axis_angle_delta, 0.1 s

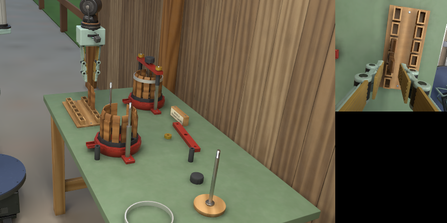R 537 348 186, 0 0 -100, -39 -92 0, 34. Base. Camera 1955 -819 832, -57 72 -40, 76 65 9

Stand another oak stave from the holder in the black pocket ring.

position: 0.0 0.0 -2.5
base: 0.0 0.0 0.0
